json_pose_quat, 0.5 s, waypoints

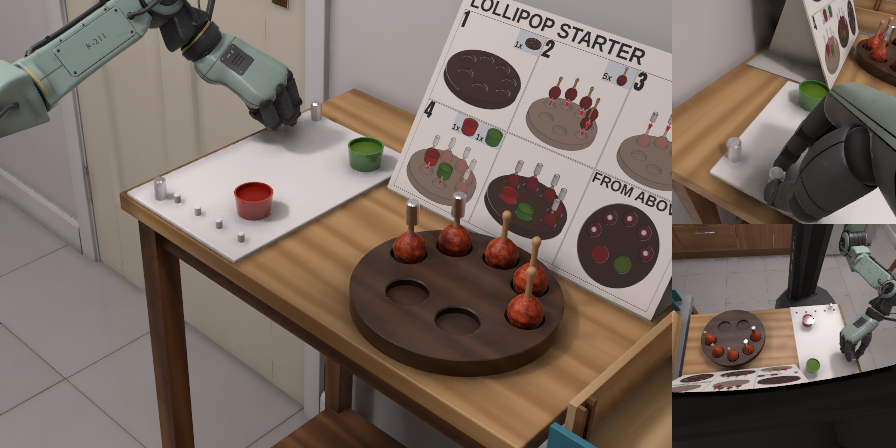R 683 -298 876, 46 -10 -88, -20 -98 0, 2, tips 20 40 149, 22 71 150, 8 51 86, -13 48 76. Camera -548 -942 1602, 76 34 -56, 42 -91 2
{"arm": {"position": [0.683, -0.298, 0.876], "rotation": [0.025, 0.966, -0.100, 0.239], "gripper": 0.002, "thumb": [0.020, 0.040, 0.149], "index": [0.022, 0.071, 0.150], "middle": [0.008, 0.051, 0.086], "ring": [-0.013, 0.048, 0.076]}}

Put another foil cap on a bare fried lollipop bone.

{"arm": {"position": [0.673, -0.320, 0.903], "rotation": [0.029, 0.964, -0.116, 0.239], "gripper": 0.000, "thumb": [0.020, 0.046, 0.147], "index": [0.022, 0.066, 0.149], "middle": [0.008, 0.053, 0.080], "ring": [-0.013, 0.049, 0.072]}}
